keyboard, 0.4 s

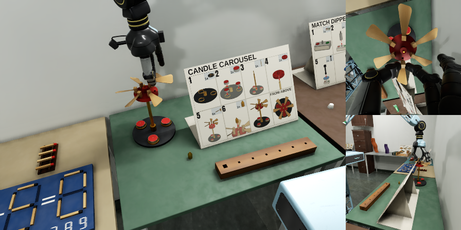R -109 390 675, 5 100 6, -2 -6 100, 7, tips 0 -17 175, 30 95 176, 0 13 177, -30 94 177. Camera 653, -6 64 76, 100 10 0

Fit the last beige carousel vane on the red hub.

> a1 f4 w1 x7
